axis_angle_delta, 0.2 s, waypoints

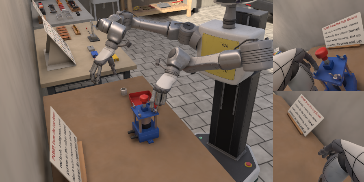R 649 -293 174, 0 0 -100, 100 0 0, 104, tips 9 -10 133, 25 112 135, 7 113 135, -11 113 131. L 625 34 142, 28 -3 -96, -89 -38 -24, 41, tips 12 -11 130, 18 -90 132, 7 -47 80, -11 -44 71. Camera 1304 719 785, -55 -66 -51, -75 66 -5

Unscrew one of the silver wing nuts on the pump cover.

right position: 0.0 0.0 0.0
left position: -0.1 0.9 -0.1; rotation: -0.14 0.48 0.87 0.2; gripper: 4.3; thumb: 0.0 0.0 0.0; index: -0.2 -0.4 -0.1; middle: 0.0 0.0 0.0; ring: 0.0 0.0 0.1
